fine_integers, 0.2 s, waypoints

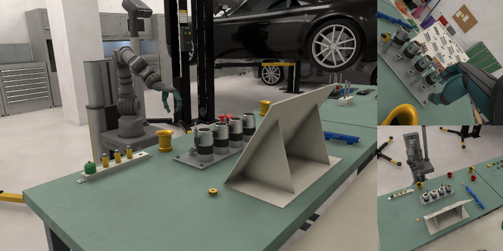R 549 -129 173, 24 3 -97, 96 15 24, 37, tips 13 15 104, 18 64 105, 3 64 105. Base. Camera 1360 -859 419, -68 68 -28, 71 70 -4
54928,-12918,17350,19293,22473,2712,3676,1284,1451,10424,1770,6415,10529,288,6361,10529,0,0,0

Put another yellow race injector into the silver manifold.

53034,-19733,15029,19357,22409,2687,3581,1211,1558,10426,1768,6423,10527,291,6366,10525,-67,30,-1
